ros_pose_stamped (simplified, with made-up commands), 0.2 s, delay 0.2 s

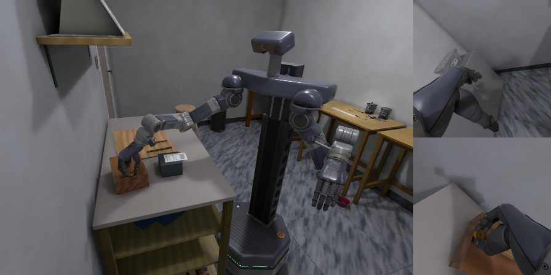R 701 -242 100, 0 0 -100, 96 -29 0, 15, tips 14 30 124, 24 59 126, 6 60 125, -10 41 63, -21 40 56. L 341 420 172, 20 3 -98, -96 -17 -20, 96, tips 15 12 123, 21 -106 124, 4 -106 125, -13 -107 122, -28 -104 102. Base. Camera 1046 569 680, -64 -64 -44, -72 70 3
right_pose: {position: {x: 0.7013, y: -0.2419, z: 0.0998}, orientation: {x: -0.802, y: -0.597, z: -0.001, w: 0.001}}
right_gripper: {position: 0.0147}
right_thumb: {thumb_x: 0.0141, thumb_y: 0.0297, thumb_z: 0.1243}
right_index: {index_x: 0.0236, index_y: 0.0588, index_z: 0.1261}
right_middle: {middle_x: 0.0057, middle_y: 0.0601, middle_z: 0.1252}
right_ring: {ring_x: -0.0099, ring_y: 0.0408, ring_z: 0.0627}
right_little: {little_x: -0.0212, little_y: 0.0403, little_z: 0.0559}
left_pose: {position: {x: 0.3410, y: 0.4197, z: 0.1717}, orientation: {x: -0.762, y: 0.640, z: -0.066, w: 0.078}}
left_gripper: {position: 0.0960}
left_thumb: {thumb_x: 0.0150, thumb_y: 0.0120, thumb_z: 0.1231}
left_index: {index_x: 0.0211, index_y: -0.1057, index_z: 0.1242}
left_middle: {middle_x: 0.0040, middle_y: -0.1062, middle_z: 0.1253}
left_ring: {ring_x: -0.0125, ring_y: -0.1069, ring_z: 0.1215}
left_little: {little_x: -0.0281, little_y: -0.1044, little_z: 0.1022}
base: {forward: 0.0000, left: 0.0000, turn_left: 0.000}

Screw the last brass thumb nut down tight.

right_pose: {position: {x: 0.7014, y: -0.2421, z: 0.0991}, orientation: {x: -0.804, y: -0.594, z: -0.001, w: 0.001}}
right_gripper: {position: 0.0042}
right_thumb: {thumb_x: 0.0211, thumb_y: 0.0299, thumb_z: 0.1243}
right_index: {index_x: 0.0196, index_y: 0.0618, index_z: 0.1259}
right_middle: {middle_x: 0.0010, middle_y: 0.0578, middle_z: 0.1251}
right_ring: {ring_x: -0.0100, ring_y: 0.0408, ring_z: 0.0622}
right_little: {little_x: -0.0214, little_y: 0.0404, little_z: 0.0551}
left_pose: {position: {x: 0.3410, y: 0.4196, z: 0.1717}, orientation: {x: -0.761, y: 0.640, z: -0.066, w: 0.079}}
